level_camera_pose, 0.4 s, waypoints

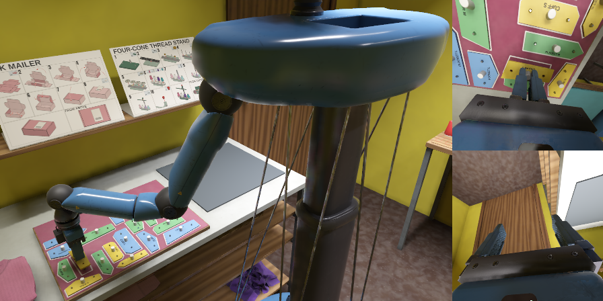R 454 673 1395, -29 82 49, -86 0 -52, 94. L -487 786 797, 1 100 0, 63 0 -78, 11. Base. Camera 846, -1 46 89, 100 2 0
R613668599471582549414500448094 L378697449501600500563500422011 B500500500

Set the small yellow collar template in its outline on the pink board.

R614668599 L378699450500600500562500422000
